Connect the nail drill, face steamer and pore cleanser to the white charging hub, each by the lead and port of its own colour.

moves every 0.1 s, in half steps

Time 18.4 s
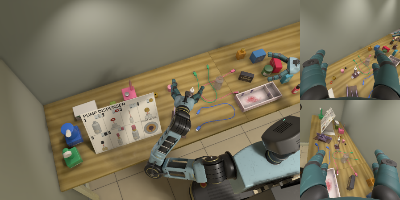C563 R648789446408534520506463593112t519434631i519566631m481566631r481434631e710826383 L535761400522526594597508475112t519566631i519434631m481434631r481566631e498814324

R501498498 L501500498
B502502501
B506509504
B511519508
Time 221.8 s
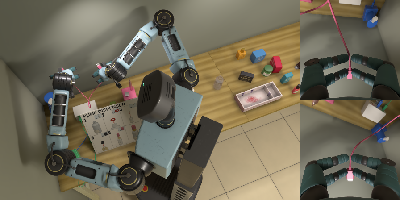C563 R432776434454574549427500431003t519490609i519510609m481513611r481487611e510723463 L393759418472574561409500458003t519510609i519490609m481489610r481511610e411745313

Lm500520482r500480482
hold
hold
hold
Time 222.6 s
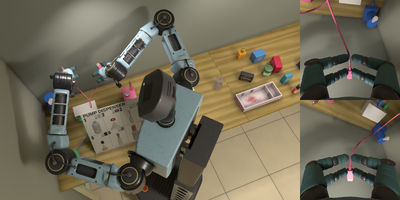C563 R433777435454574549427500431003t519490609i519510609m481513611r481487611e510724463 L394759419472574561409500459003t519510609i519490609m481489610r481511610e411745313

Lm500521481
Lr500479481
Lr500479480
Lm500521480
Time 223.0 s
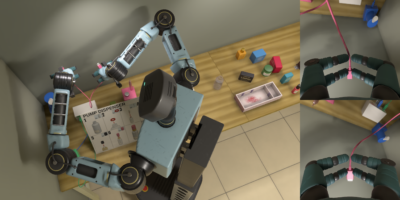C563 R433776435453574549427500431003t519490609i519510609m481513611r481487611e510724463 L394759419472574561409500459003t519510609i519490609m481489610r481511610e411745313

hold
hold
R499508497496502498500 L499504491502500501500
R493522495492502494500 L494514482504500502500r500479479
R484548491484506487500 L486532466507502503500
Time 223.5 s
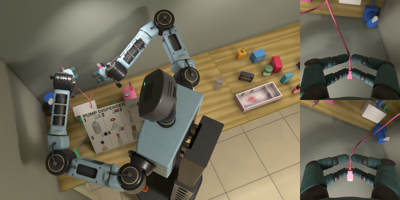C563 R433778435454575548427500432003t519490609i519510609m481513611r481487611e510724463 L393760418472573562409500458003t519510609i519490609m481489610r481511610e410745312

R473574486475508481500 L477546451511504505500m500521479
R463602484465510474500 L470558442513504505500r500478479
R456622481459512469500 L469560439515504506500m500522479
R454634481454514465500e439560481 L476550449511504505500
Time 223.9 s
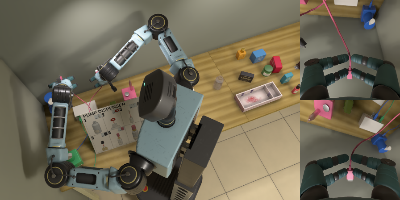C563 R428792433467587537423499436003t519490609i519510609m481513611r481487611e503730461 L389768411471569567408500460003t519510609i519490609m481489610r481511610e409752301

R453640482452514465500e432564471 L484536461507504503500r500478478
R453644482451516466500 L492520477504502502500
R453642482451516466500 Lm500522478
R457632484454514470500
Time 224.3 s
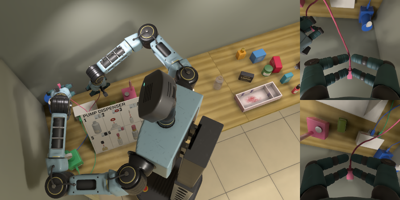C563 R420815429488598516418499443003t519490609i519510609m481513611r481487611e492741456 L387772406471566569408500461003t519510609i519490609m481489610r481511610e410756294

R462616486460512472500
R472588488469508480500
R482560490479506487500
R492534494
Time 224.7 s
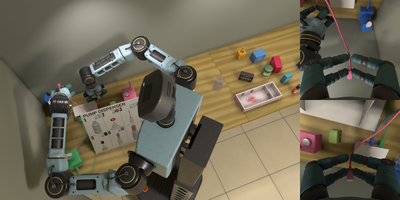C563 R415830427502600497415500448003t519490609i519510609m481513611r481487611e485752449 L387772406471566569408500461003t519510609i519490609m481489610r481511610e410756294

R497516497494502498500
hold
hold
Lr500478477
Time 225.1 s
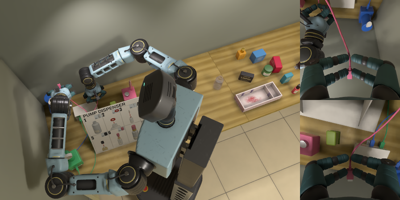C563 R414833427503600494414500449003t519490609i519510609m481513611r481487611e484754448 L387772406471566569408500461003t519510609i519490609m481489610r481511610e410756294

hold
R502500496 Lm500522477
R502504490498502499500
R500512480496504498500
R496526464493508497500
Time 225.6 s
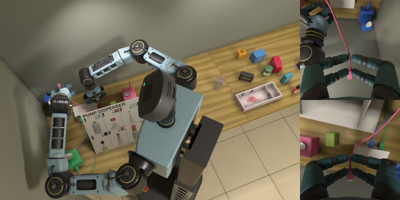C563 R414834425504600493414500450003t519490609i519510609m481513611r481487611e483755447 L387772406471566569408500461003t519510609i519490609m481489610r481511610e410756294

R492540447489512495500
R490552435485516494500
R490556426483518493500e469538446
R489558424483518493500
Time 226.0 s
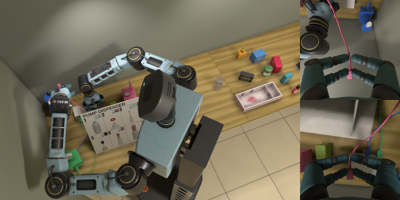C563 R412842415507599485410500457003t519490609i519510609m481513611r481487611e479760441 L387772406471566569408500461003t519510609i519490609m481489610r481511610e410756294

R489558424483518493500
R490560435489516495500
R494562448496512498500
R500562463506508502500
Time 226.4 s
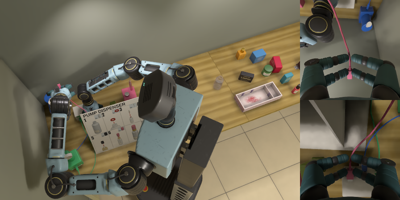C563 R411852405509597479407501464003t519490609i519510609m481513611r481487611e476767432 L387772406471566569408500461003t519510609i519490609m481489610r481511610e410756294

R503562477513504505500
R505554487514502508500
R505544493514500508500
R504526495
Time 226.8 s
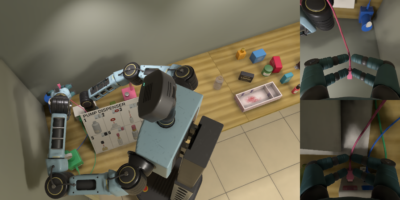C563 R411860403505599486406500466003t519490609i519510609m481513611r481487611e475771427 L387772406471566569408500461003t519510609i519490609m481489610r481511610e410756294

hold
hold
hold
Lm500522476r500478476
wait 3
R504498502
R506498502
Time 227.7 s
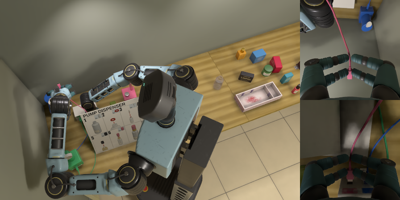C563 R411861403504599487406500466003t519490609i519510609m481513611r481487611e475772426 L387772406471566569408500461003t519510609i519490609m481489609r481511609e410756294

hold
hold
hold
hold
R502500505504500500500
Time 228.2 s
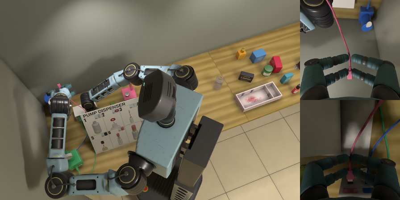C563 R411861403504599488406500465003t519490609i519510609m481513611r481487611e475772427 L387772406471566569408500461003t519510609i519490609m481489609r481511609e410756294

R501500507508498501500
R500500506508498501500
hold
hold
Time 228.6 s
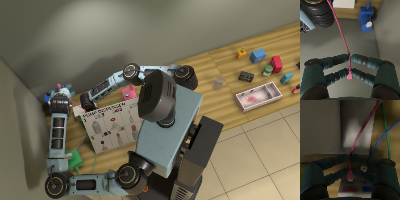C563 R410862404504600491406501465003t519490609i519510609m481513611r481487611e475771426 L387772406471566569408500461003t519510609i519490609m481489609r481511609e410756294

hold
R503500503
R505502504
hold
R504500502
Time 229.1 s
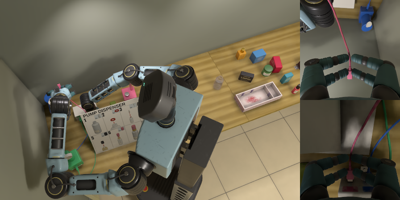C563 R410862405504600491406501465003t519490609i519510609m481513611r481487611e475772426 L387772406471566569408500461003t519510609i519490609m481489609r481511609e410756294

hold
hold
hold
R502498501
hold
hold
R504498502
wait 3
R502500501
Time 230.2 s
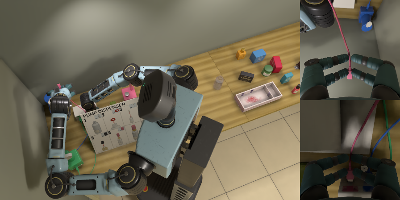C563 R410862405504600491406501465003t519490609i519510609m481513611r481487611e475772425 L387772406471566569408500461003t519510609i519490609m481489609r481511609e410756294

R501500503
R501500503
R502500505
R501500507
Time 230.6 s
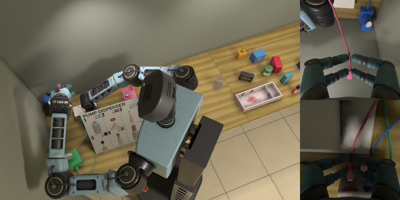C563 R410862405504600491406501465003t519490609i519510609m481513611r481487611e475772425 L387772406471566569408500461003t519510609i519490609m481489609r481511609e410756294

R501498509
R500498511
R499498513
R498498514
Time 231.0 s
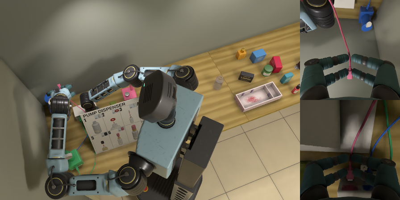C563 R410862406504600491406501465003t519490609i519510609m481513611r481487611e474772424 L387772406471566569408500461003t519510609i519490609m481489609r481511609e410756294

R497500516
R499500519
R497500523
R497500523
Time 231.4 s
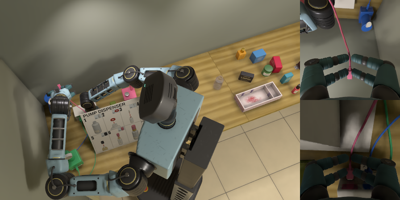C563 R409862406504600491406501465003t519490609i519510609m481513610r481487611e474772424 L387772405471566570408500461003t519510609i519490609m481489609r481511609e410756294

R497500523
R497500523
hold
hold
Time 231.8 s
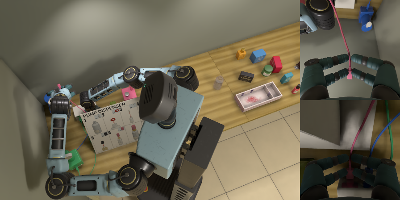C563 R409862408504600491406501465003t519490609i519510609m481513610r481487611e474772423 L387772406471566569408500461003t519510609i519490609m481489609r481511609e410756295

hold
hold
hold
R501500507
R504500502
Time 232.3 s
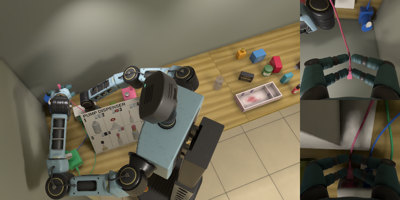C563 R409862408504600492406501465003t519490609i519510609m481513610r481487611e474773423 L387772405471566570408500461003t519510609i519490609m481489609r481511609e410756295

R506500496
R508498492
R508498492
hold
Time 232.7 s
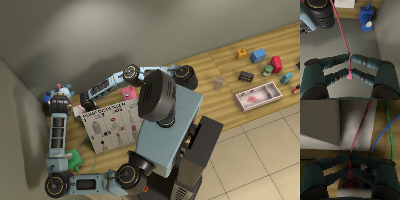C563 R409862407504600492406501465003t519490609i519510609m481513610r481487611e475772425 L386773406471566569408500461003t519510609i519490609m481489609r481511609e410756294

hold
hold
hold
hold
hold
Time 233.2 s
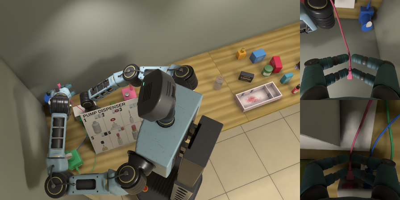C563 R409862407504600491406501465003t519490609i519510609m481513610r481487611e475772425 L387772406471566569408500461003t519510609i519490609m481489609r481511609e410756294

Rt500494500i500506500m500481477r500519477
Rt500487500i500513500m500487480r500513480
Rm500489481r500511481
Rm500490484r500509484
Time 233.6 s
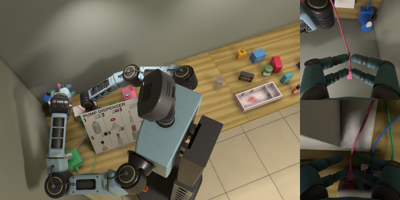C563 R409863407504600491406501465025t519479609i519520609m481514606r481487605e475772425 L387773406471566569408500461003t519510609i519490609m481489609r481511609e410756294

Rm500491487r500508487
Rm500492489r500507490
Rm500493491r500506492
Rm500494493r500504495
